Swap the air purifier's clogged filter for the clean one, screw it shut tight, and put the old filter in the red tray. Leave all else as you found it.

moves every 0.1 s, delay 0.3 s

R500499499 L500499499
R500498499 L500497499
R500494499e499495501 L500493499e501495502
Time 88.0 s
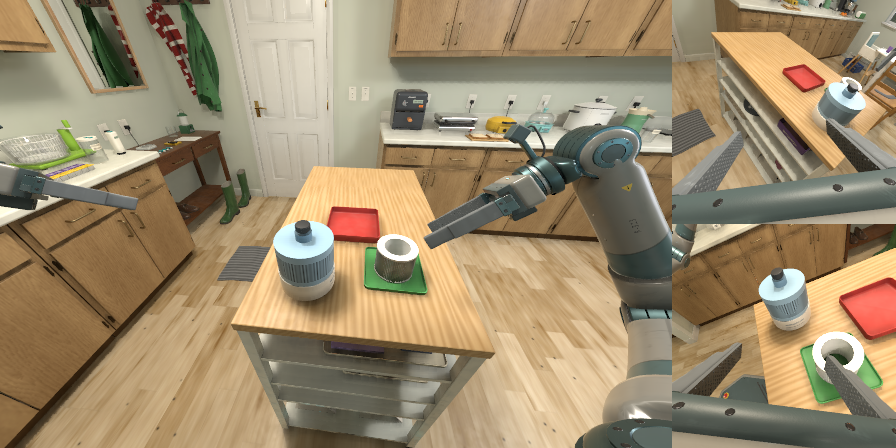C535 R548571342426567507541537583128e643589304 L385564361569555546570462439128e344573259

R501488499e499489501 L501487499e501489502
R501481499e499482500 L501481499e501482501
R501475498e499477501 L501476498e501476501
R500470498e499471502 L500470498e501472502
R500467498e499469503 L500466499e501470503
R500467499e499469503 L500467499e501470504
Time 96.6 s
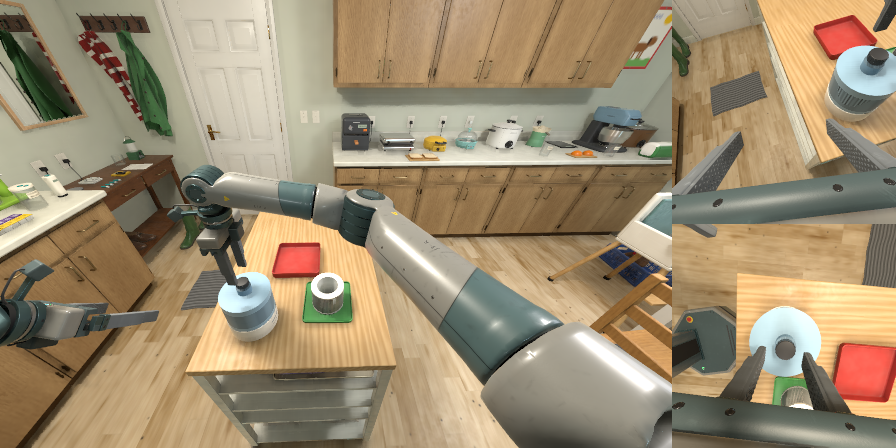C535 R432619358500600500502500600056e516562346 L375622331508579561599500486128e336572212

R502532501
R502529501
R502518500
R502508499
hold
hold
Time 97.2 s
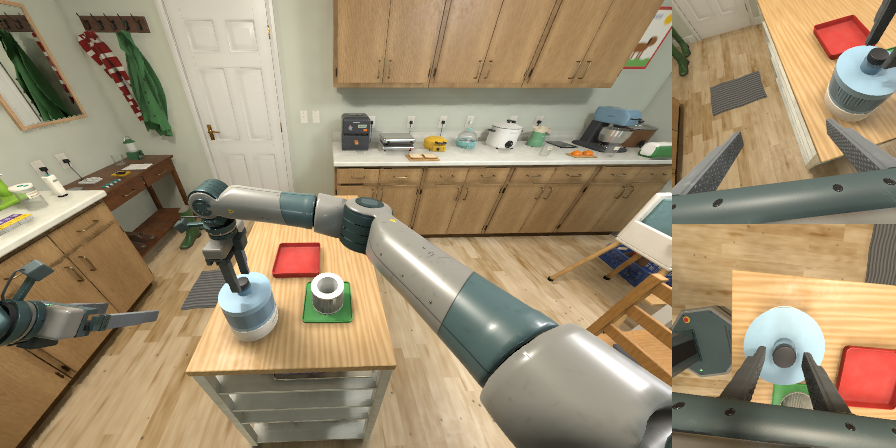C535 R432629359500600500502500600056e516568346 L375622331508579561599500486128e336572211

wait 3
R502498499
hold
R503498499
hold
hold
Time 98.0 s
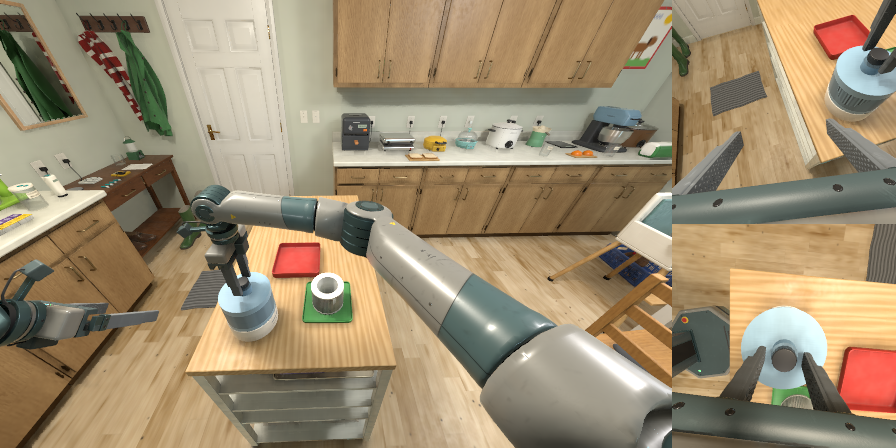C535 R433630359500600500502500600056e517569346 L375622331508579561599500486128e336572212

hold
R501499499500500500460
R501499499500500500460
R501498498500500500462
hold
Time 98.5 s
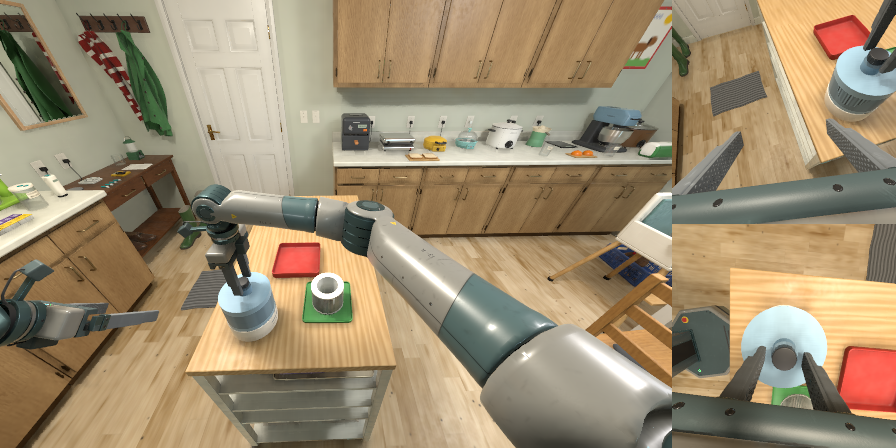C535 R433630359500600500502500600038e517569346 L375622331508579561599500486128e336572212

R501498498500499500500
R501498498500493500500
R501498498500485500500
R501498498500473500500
R501498498500463500500
R501498498500452500500
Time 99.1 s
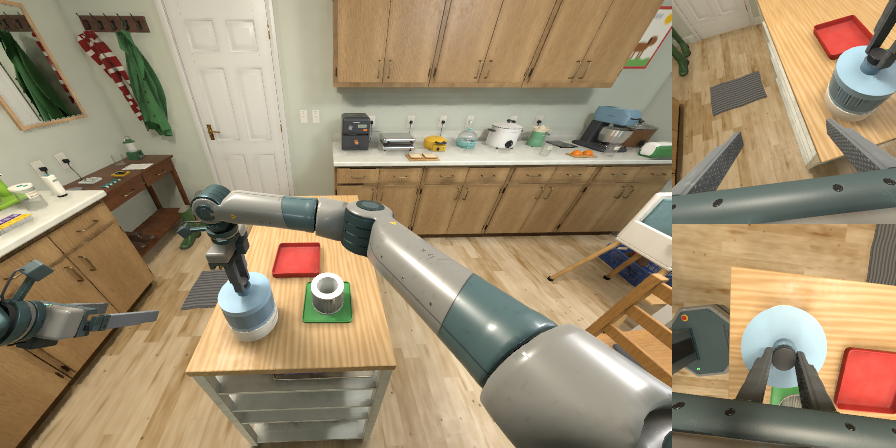C535 R433630359500600500492500600035e517568346 L375622331508579561599500486128e336572211

R501498498500444500500
R501498498500439500500
R501498498500438500500
R501498497500438500500
R502498497500438500500
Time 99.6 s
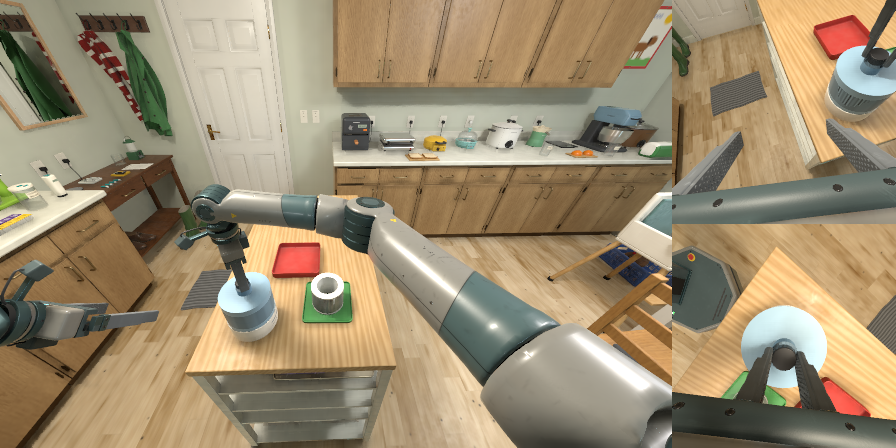C535 R433630359500600500431500572035e517566346 L375622331508579561599500486128e336572211

R502498497500438500500
R502498497500437500500e498499499
R502498497500437500500
R502498497500437500500
R503498497500438500500
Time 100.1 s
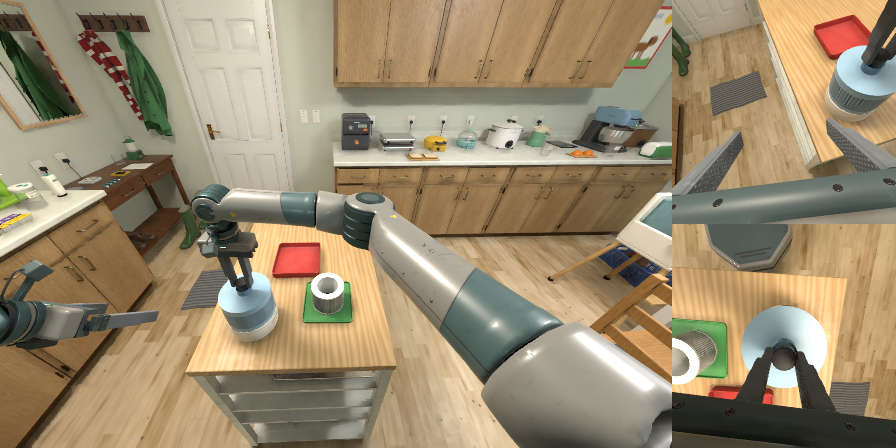C535 R433630359500600500401500486035e518564346 L375622331509579561599500486128e337572211

R503498497500440500500
R503498497500448500500
R503498498500458500500
R503498498499474500500
hold
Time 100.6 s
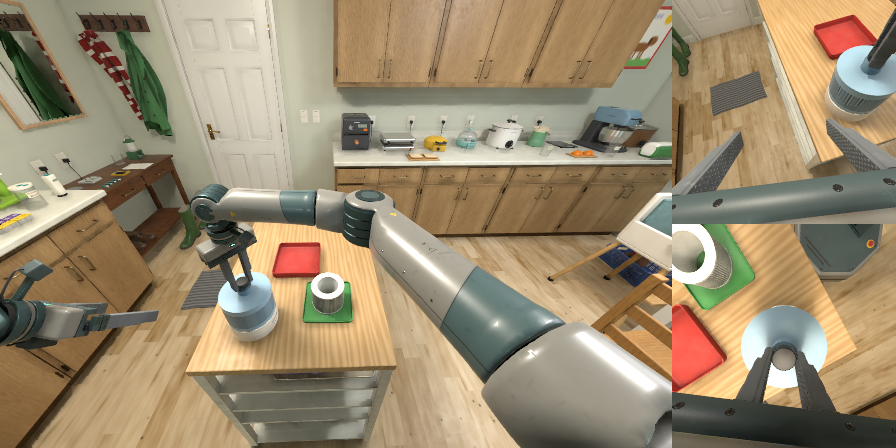C535 R433630359500600500450500413035e518563346 L375622331509579561599500486128e337572211

hold
hold
hold
R502499499500500500500
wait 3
R502499499
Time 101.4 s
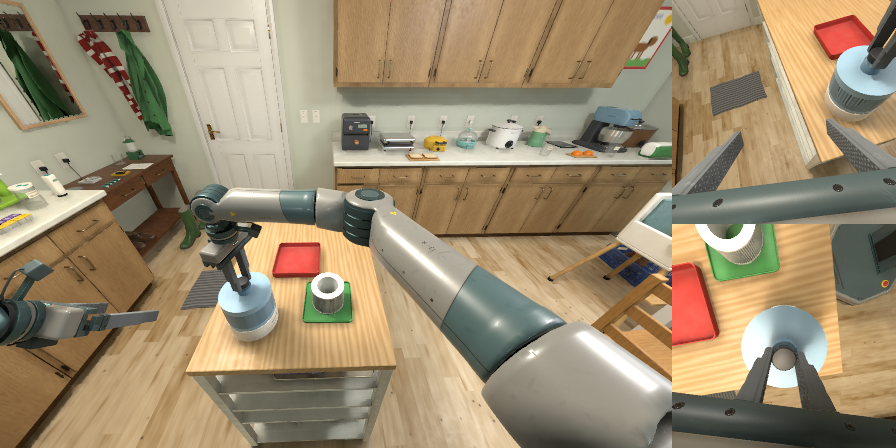C535 R433630359500600501471500404035e517562346 L375622331508579561599500486128e337572211

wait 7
R503499498499507500513
R503499498499516500500
R503498498499529500500
R502498499500540500500
R502498499500552500500
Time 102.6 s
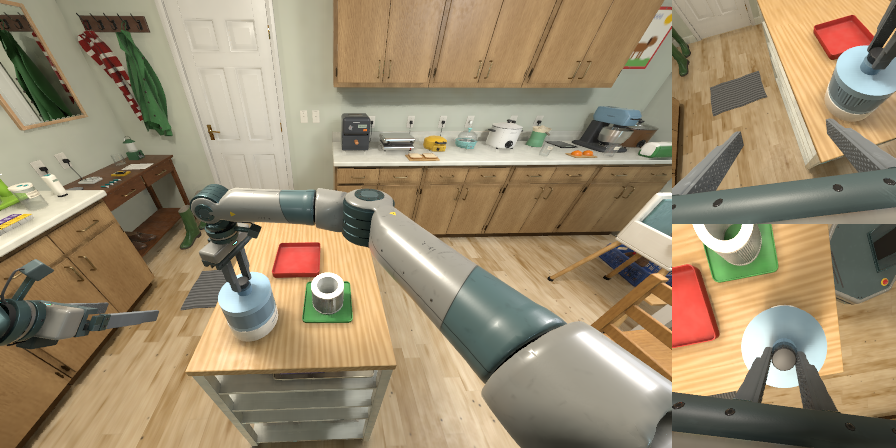C535 R433630359500600500460500408048e517563347 L375622331508579561599500486128e336572212

R501499499500560500500
R501499499500564500500
R501499499500566500500
R502499499500566500500
R502499499500566500500
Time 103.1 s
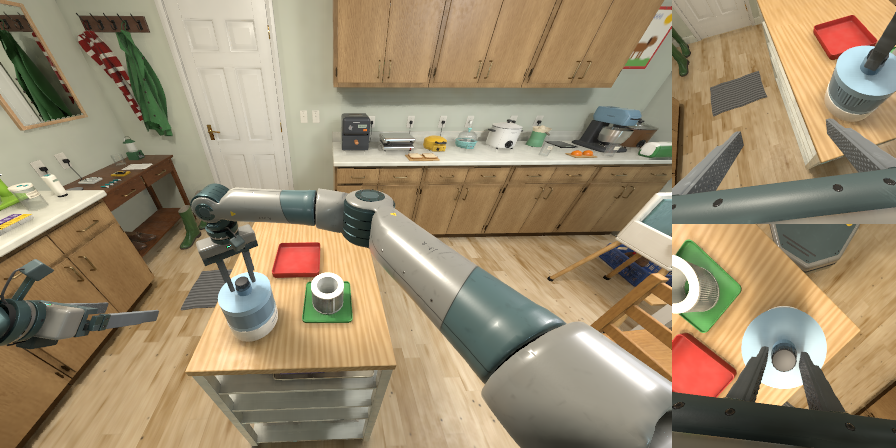C535 R433630359500600500409500459048e517563347 L375622331508579561599500486128e336572212

R502499499500566500500e497508498
R501499499500566500500
R501499499500567501500
R501499499501567500500
R502499499501567500500
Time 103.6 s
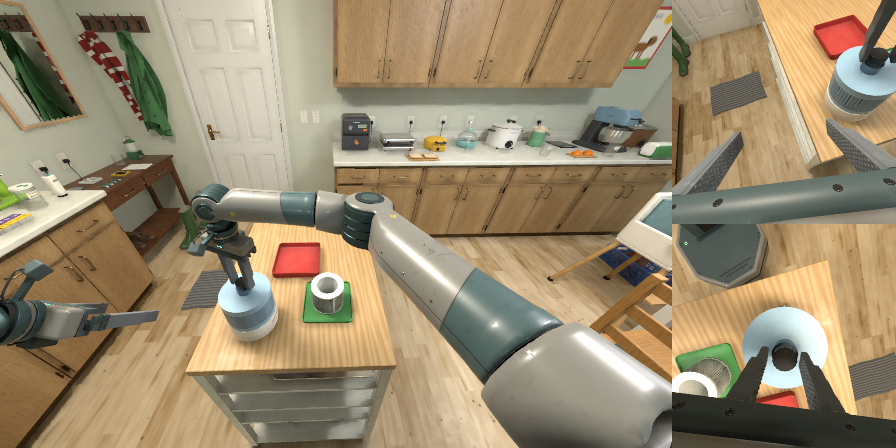C535 R433630359500600499423501564048e517565346 L375622331508579561599500486128e336572212

R501499499500566500500
R501499499500566501500
R501499499500566501500
R502499499500566500500
R502499499500566500500
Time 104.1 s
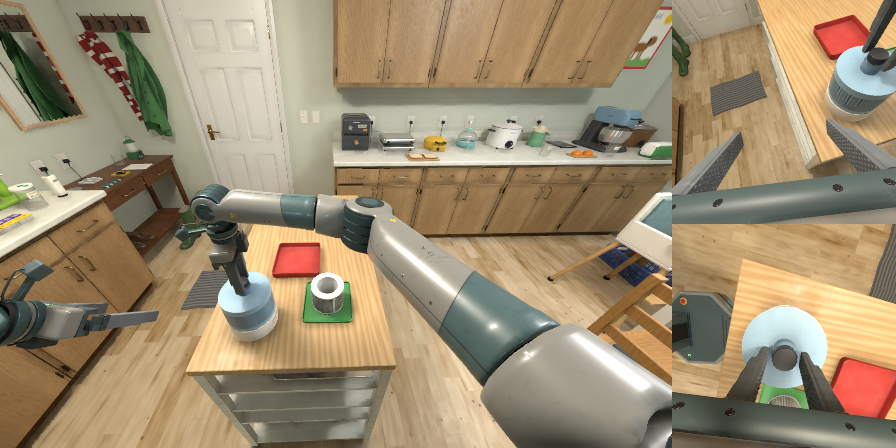C535 R433630359500600500505500600048e517567346 L375622331508579561599500486128e336572212

R502499499500566500500e495510497
R501499499501567500500
R501499498500567500500
R501498499500566500500
R502499499500566500500
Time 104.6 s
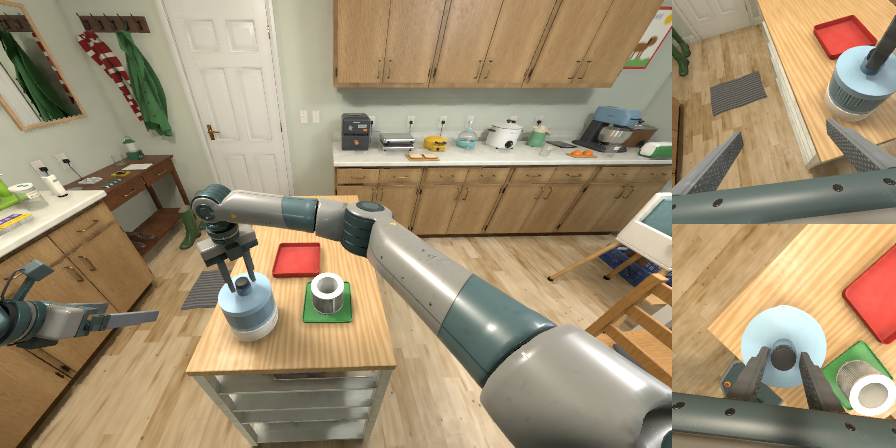C535 R433630359500600500587500548048e517571346 L375622331508579561599500486128e336572212

R502499499500566500500
R502499499500567500500
R502499499500565500500
R501499499500556500500
R501499499500544500500
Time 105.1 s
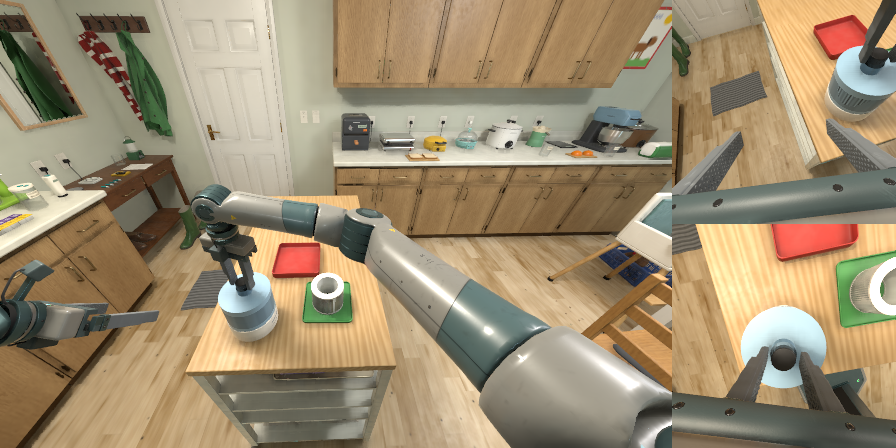C535 R433630359500600500587500451048e516574345 L375622331508579561599500486128e336572212

R501499499500527500500
hold
hold
hold
hold
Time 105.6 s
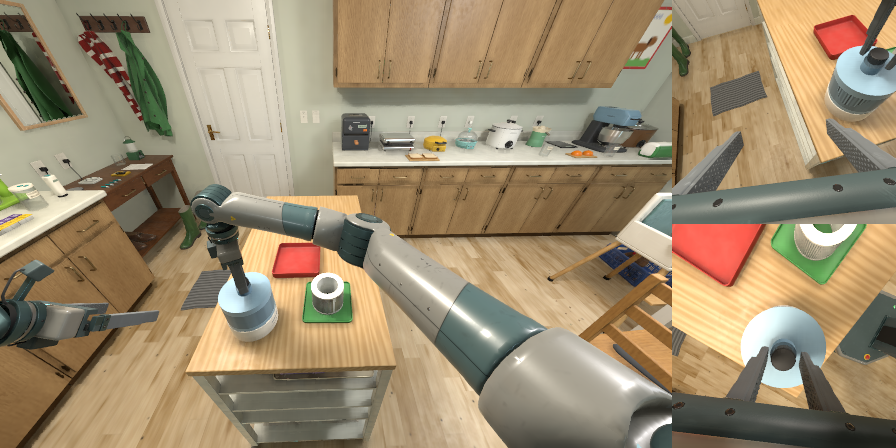C535 R433630359500600500543500410048e516576344 L375622331508579561599500486128e336572212

R502499499500500500460
R502498499500500500460
R502498499500500500461
hold
R502498498500496500500
R502498498500488500500
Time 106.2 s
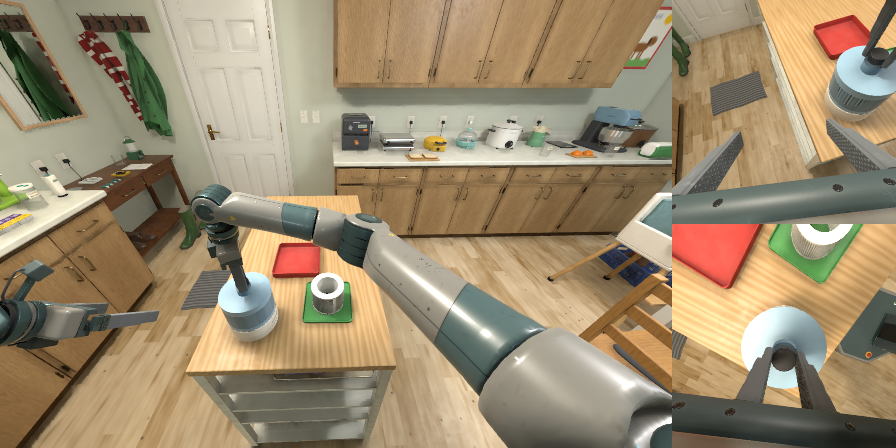C535 R433630359500600500543500410034e516576344 L375622331509579561599500486128e337572211

R502498498500477500500
R502498498500466500500
R502498498500454500500
R502498498500444500500
R502498498500437500500
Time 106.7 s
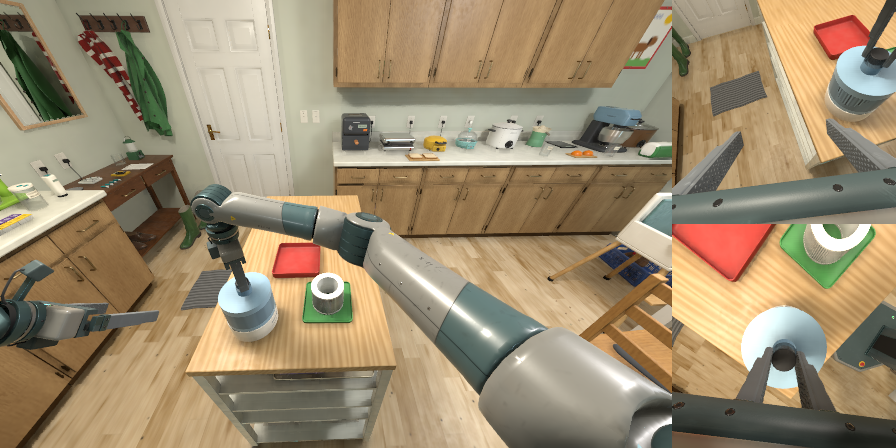C535 R433630359500600500562500422034e516575344 L375622331508579561599500486128e336572211

R502498498500434500500
R502498498500433500500e498495500
R502498498500433500500
R502498498500433500500
R502498498500433500500
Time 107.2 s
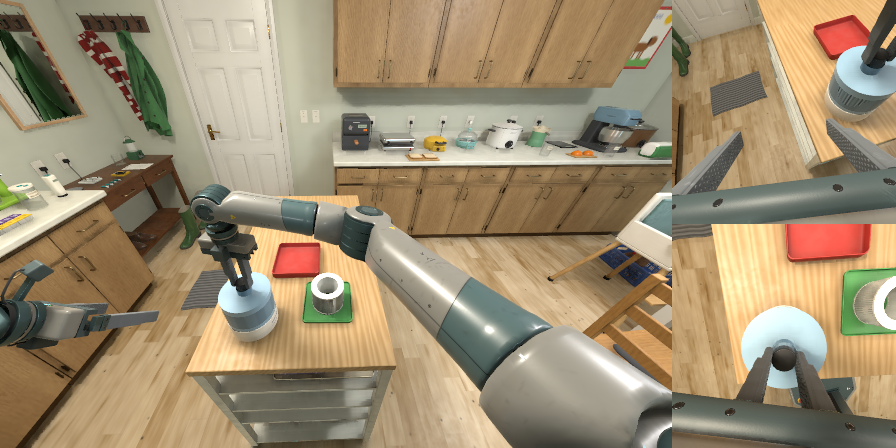C535 R433630359500600500600500502034e517571345 L375622331508579561599500486128e336572211

R502498498500433500500
R502498498500433500500
R502498498500433500500
R502498498500433500500
R502498498500433500500
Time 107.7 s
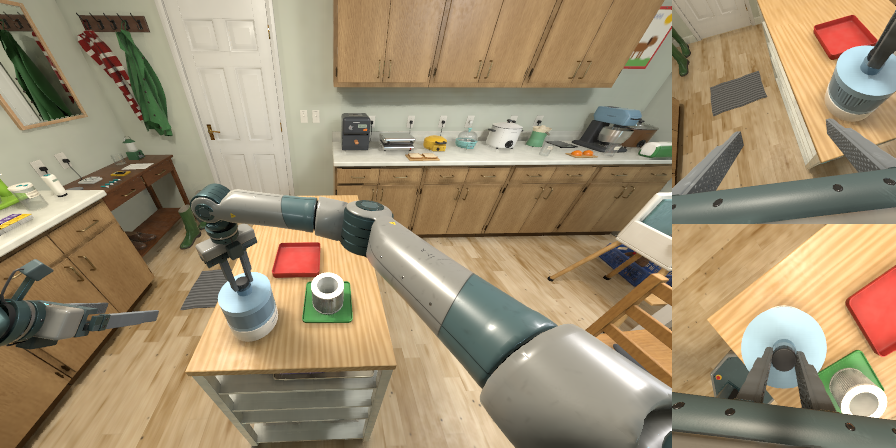C535 R433630359500600500551500586034e517568346 L375622331508579561599500486128e336572211

R502498498500433500500
R502498498500433500500
R502498498500433500500
R502498498500433500500
R502498498500433500500
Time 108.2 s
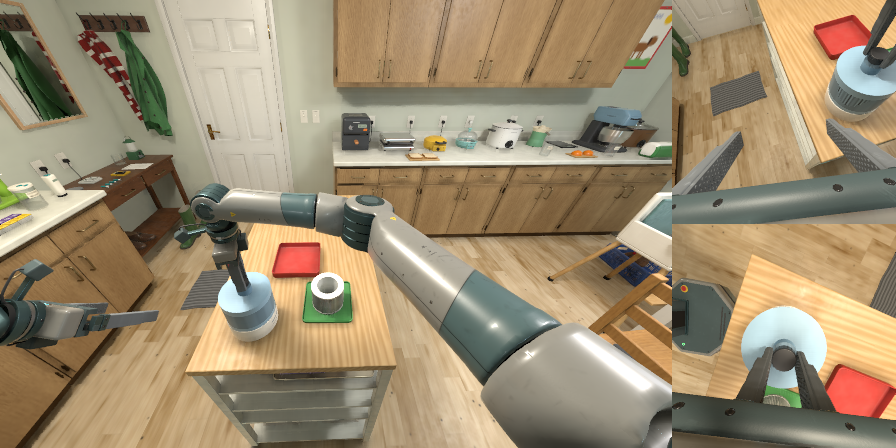C535 R433630359500600500453500589034e517565346 L375622331508579561599500486128e336572211

R502498498500433500500
R502498498500433500500
R502498498500433500500
R502498498500433500500
R502498498500433500500e497500499
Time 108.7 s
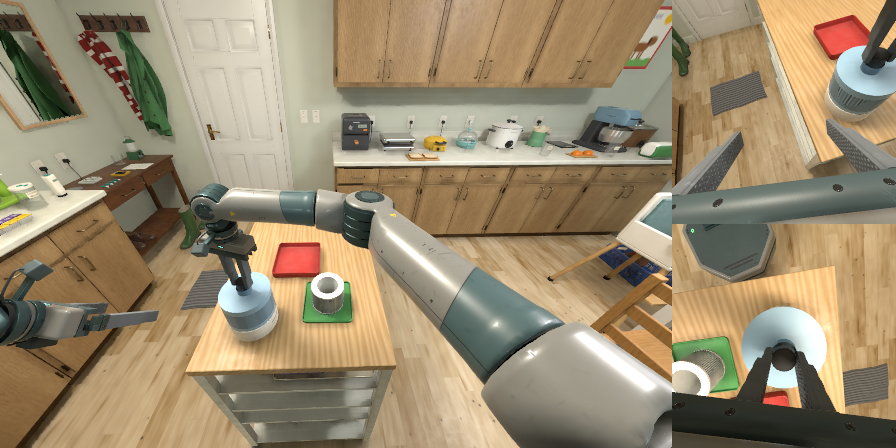C535 R433630359500600500400500507034e517563346 L375622331508579561599500486128e337572211

R502498498500433500500
R502498498500438500500
R502498498500448500500
R502498498500463500500
hold
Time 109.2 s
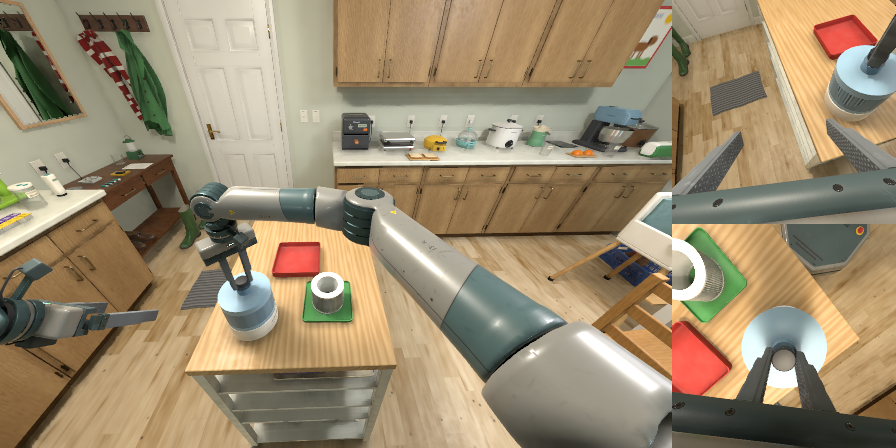C535 R433629359500600500440500420034e517561346 L375621331509579561599500486128e336572211

R502499498500492500500
hold
hold
hold
R502499498500507500513
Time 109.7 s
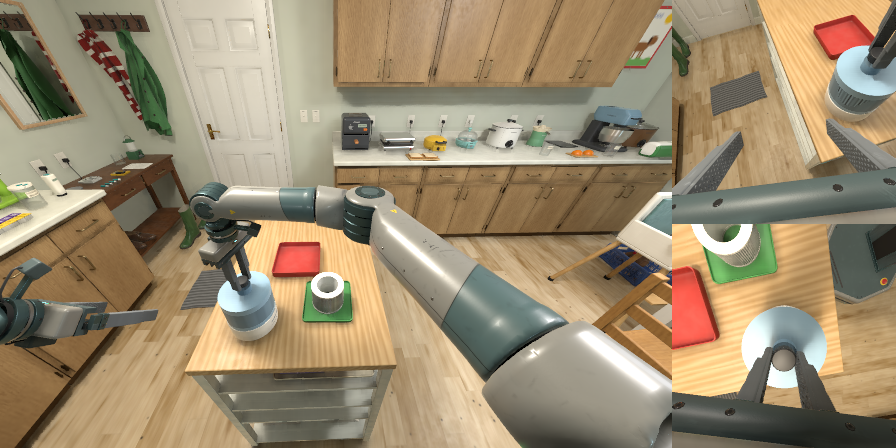C535 R433629359500600500469500405034e517561347 L375621331508579561599500486128e336572211

R502499498500516500500
R502498499500529500500
R501498499500540500500
R501499499500551500500
R501499499500559500500
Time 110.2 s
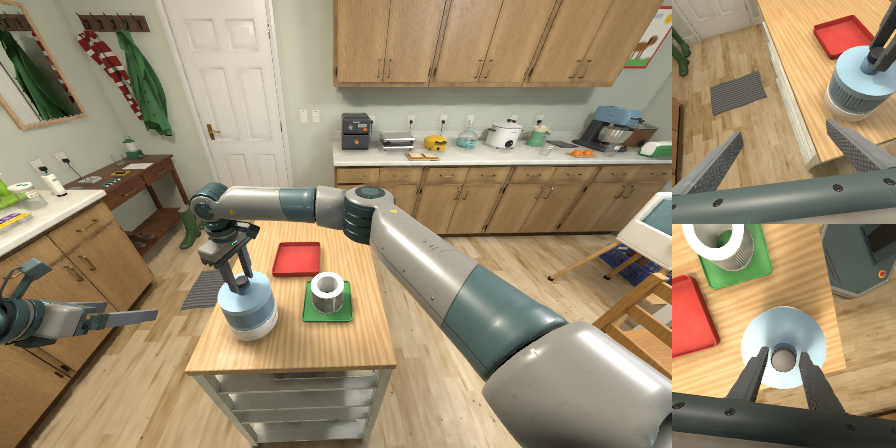C535 R433629359500600500448500414047e517561347 L375621331508579561599500486128e336572212

R501499499500564500500
R501499499500566501500e498508498
R502499499500566501500
R502499499500566501500
R502499499500566500500
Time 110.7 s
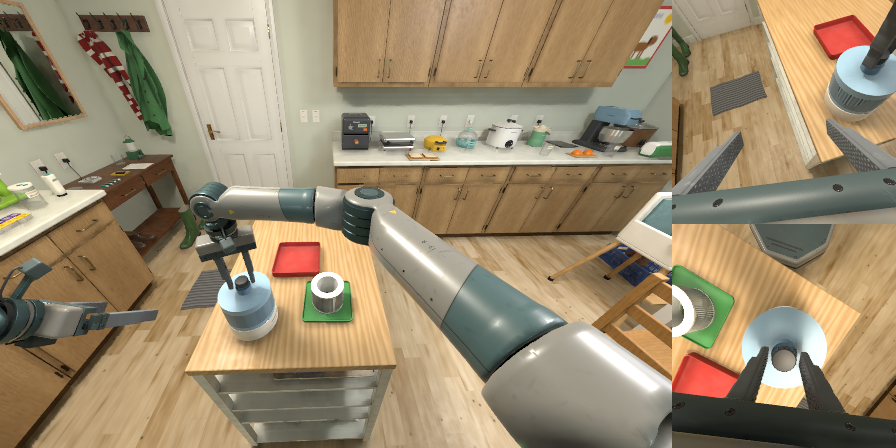C535 R433629359500600500402500480047e517562346 L375621331508579561599500486128e336572212

R501499499500566500500
R501499499500566500500
R501499499500566500500
R502499499500566500500
R502499499500566500500
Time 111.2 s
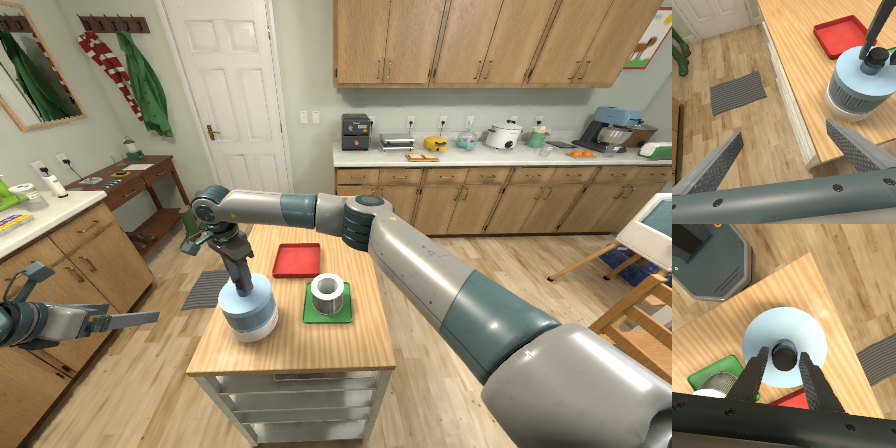C535 R433630359500600500431500573047e517566346 L375623331509579561599500486128e336572211

R501499499501566500500
R501499499501567500500
R501499499501567500500
R502499499500566501500e498509499
R502499499500566501500
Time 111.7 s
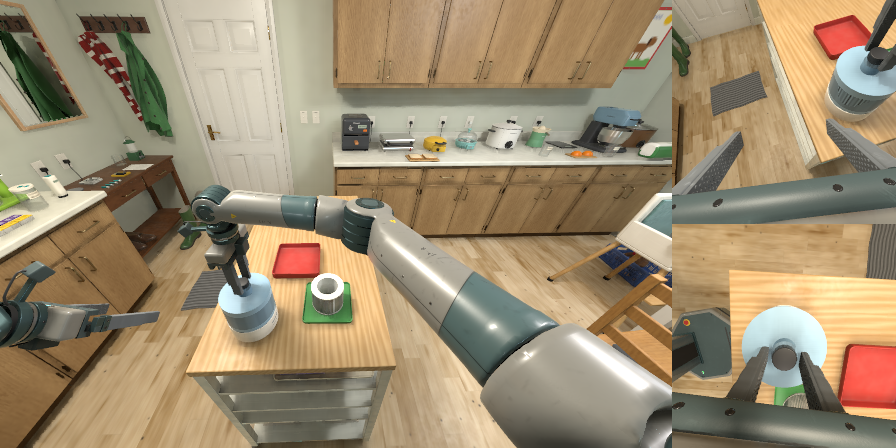C535 R433630359500600500526500597047e517568346 L375623331508579561599500486128e336572211

R502499499500566500500
R501498499500566500500
R501498499500566500500
R501499499500566500500
R502499499500566500500e495509497
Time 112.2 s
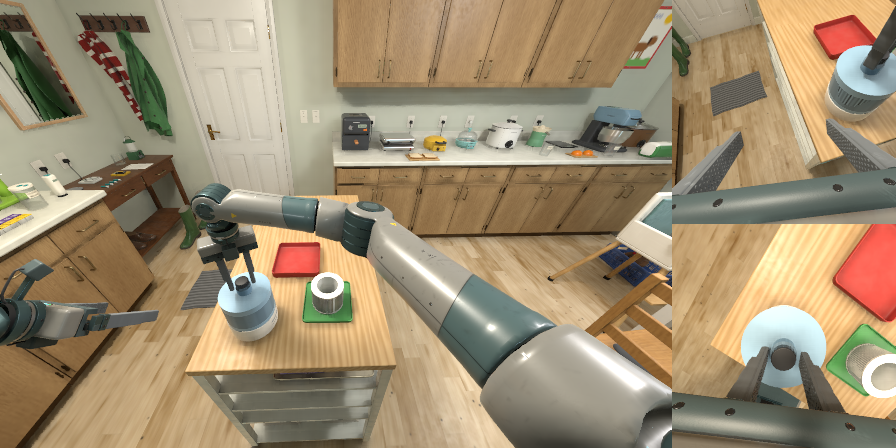C535 R433629359500600500598500519047e517570346 L375622331508579561599500486128e336572211

R502499499500566500500
R502499499500564500500
R501499499500556500500
R501499499500544500500
R502500499500527499500
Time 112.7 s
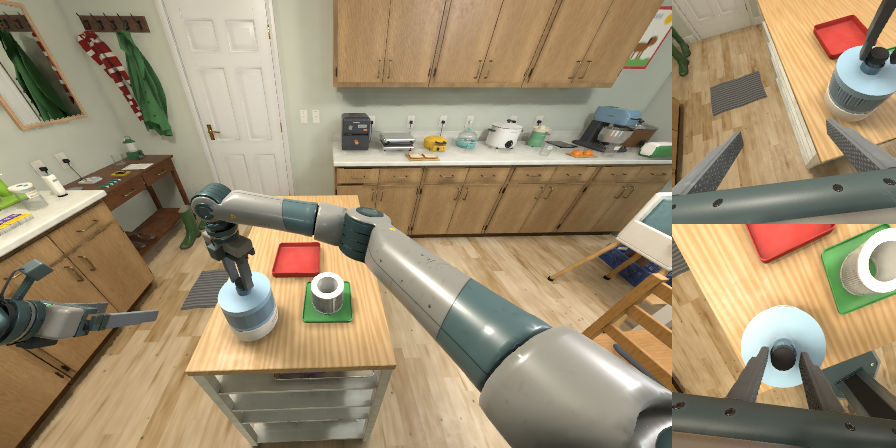C535 R433629359500600500575500434047e516573345 L375622331508579561599500486128e336572212

R502499499
hold
hold
hold
R501499499501500501460
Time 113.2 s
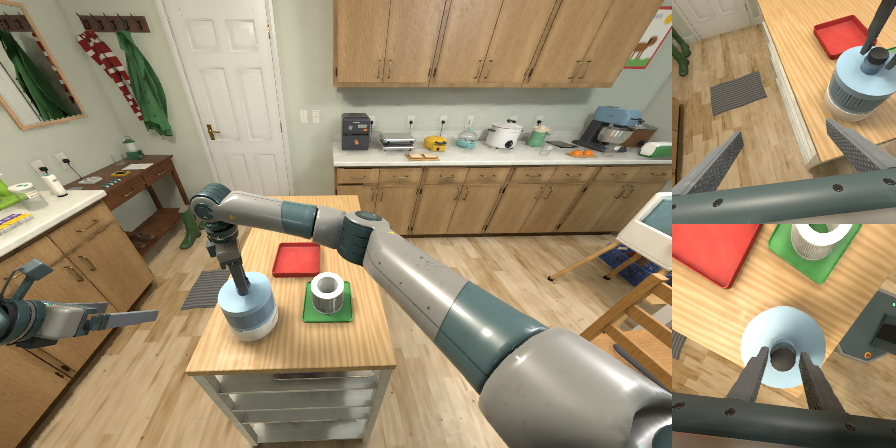C535 R433629359501600500543499410047e516574344 L375622331508579561599500486128e336572212

R501499499501500501460
R502499499500500500460
R502499498500500500490
R502499498500499500490
R502499498500492500490
R502499498500483500500
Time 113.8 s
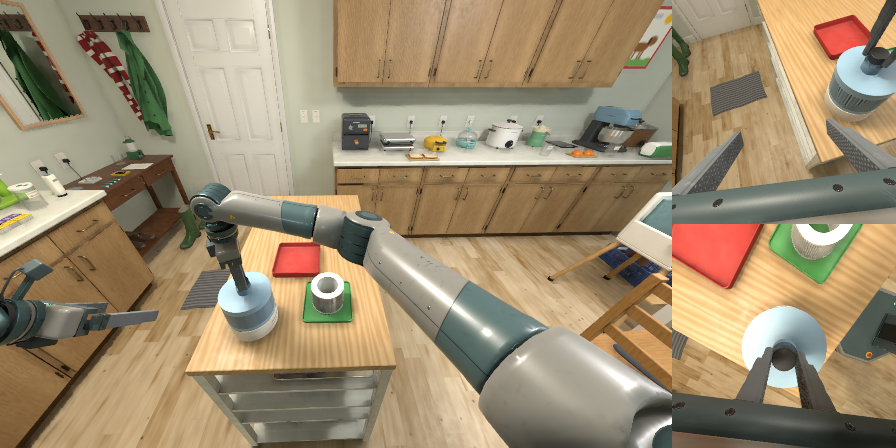C535 R433629359500600500543500409035e516574344 L375622331509579561599500486128e336572211

R502499498500471500500
R502499498500460500500
R502499499500449500500
R502499499500440500500
R502499499500435500500e498495500
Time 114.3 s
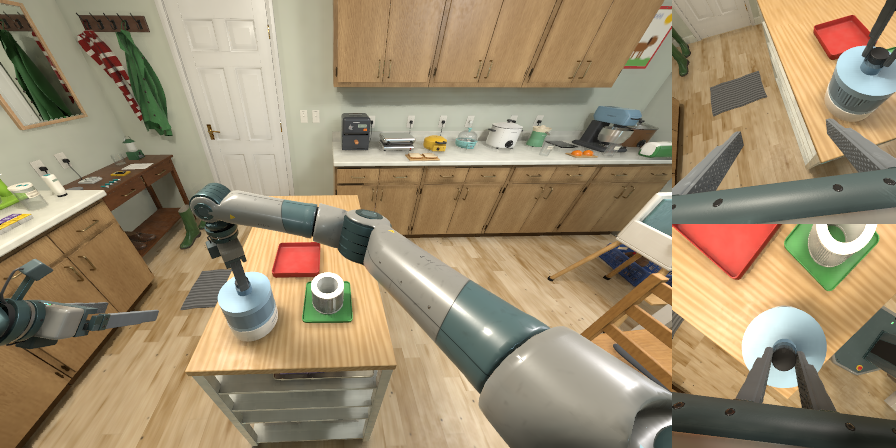C535 R433629359500600500567500426035e516573345 L375622331508579561599500486128e336572211

R502499499500434500500
R502499499500434500500
R502499498500434500500
R502499498500434500500
R502499498500434500500
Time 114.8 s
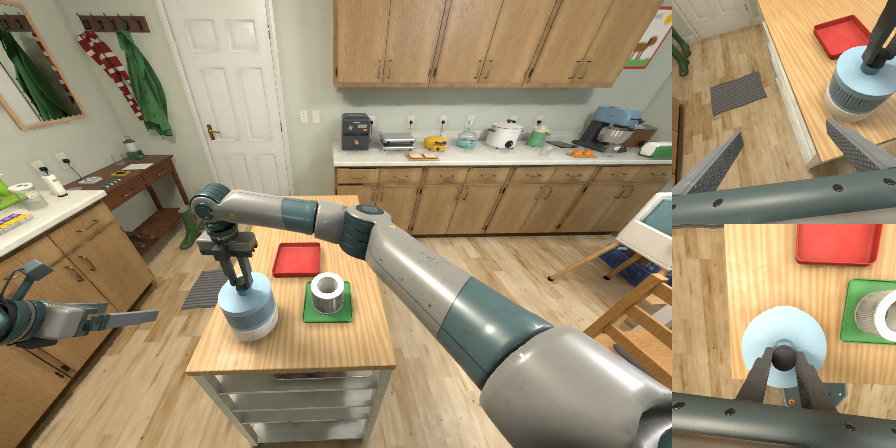C535 R433629359500600500599500513035e517570346 L375622331508579561599500486128e336572212

R502499498500433500500
R502499498500433500500
R502499498500433500500
R502499498500434500500
R502499498500434500500
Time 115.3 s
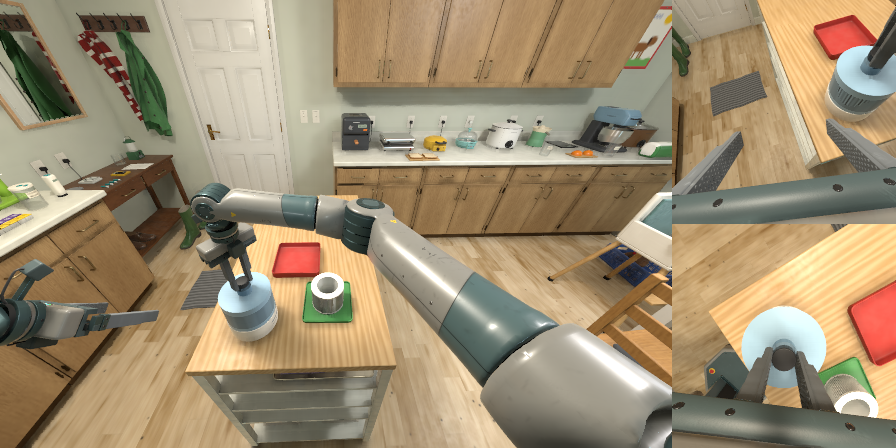C535 R433629359500600500541500591035e517567346 L375622331509579561599500486128e336572211

R502499498500434500500
R502499498500434500500
R502499498500434500500
R502499498500434500500
R502499498500433500500
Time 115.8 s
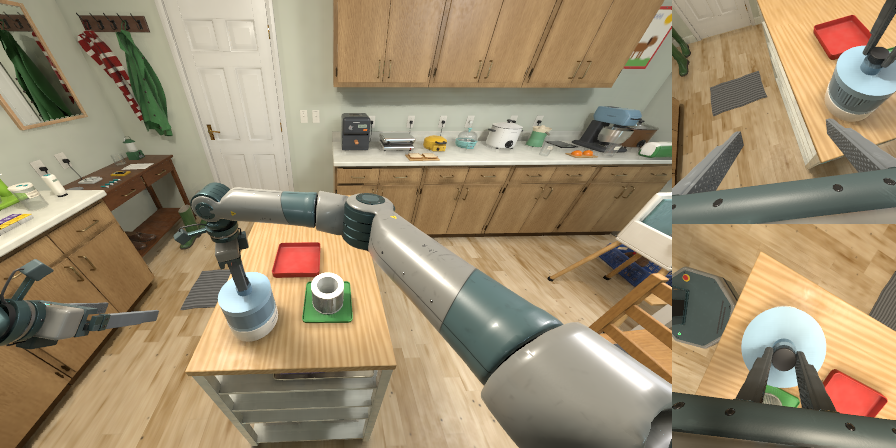C535 R433629359500600499444500583035e517564346 L375622331508579561599500486128e336572211

R502499498500433500500
R502499498500433500500e497502498
R502499498500434500500
R502499498500434500500
R502499498500434500500
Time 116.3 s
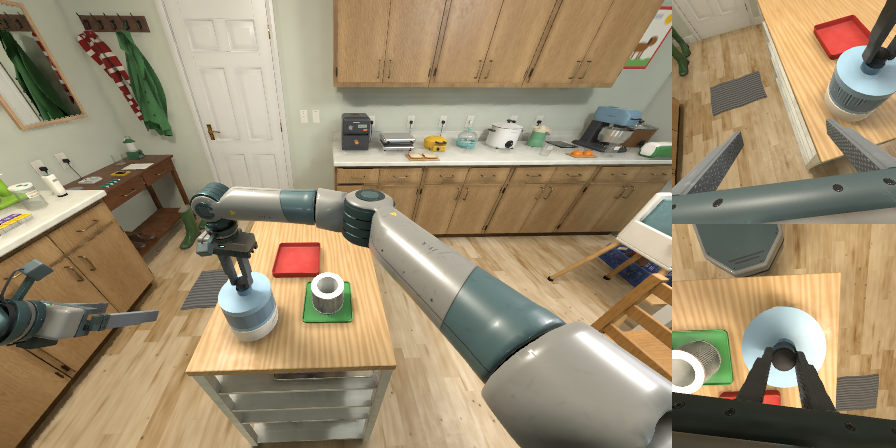C535 R433629359500600500400500496035e517563346 L375622331508579561599500486128e337572211

R502499498500435500500
R502499498500444500500
R502499498500456500500
R502499498500473500500
hold
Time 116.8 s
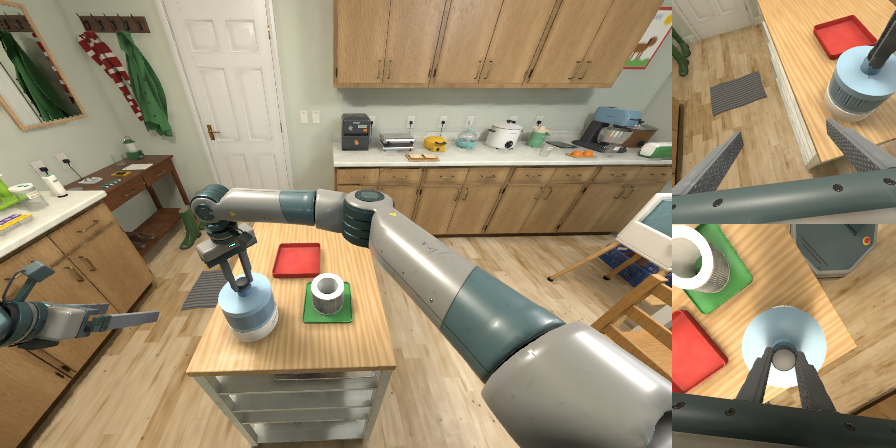C535 R433630359500600500448500415035e517563346 L375623331509579561599500486128e337572211

hold
hold
hold
R502499499500500500500
hold
